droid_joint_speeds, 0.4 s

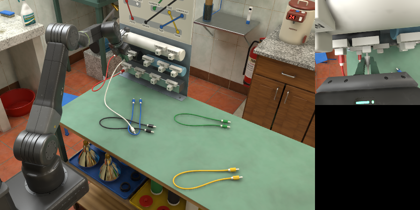R joints -24 53 48 -11 57 27, 783 208 177, 41 1 -91, 1 -100 0, 15. Torso joints 424. Base. Camera -306 -812 979, 65 47 -60, 60 -80 2

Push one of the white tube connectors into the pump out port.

[0.02, 0.09, -0.15, 0.01, 0.03, -0.04, 1.00, 0.000, -0.001, 0.000, 0.001]
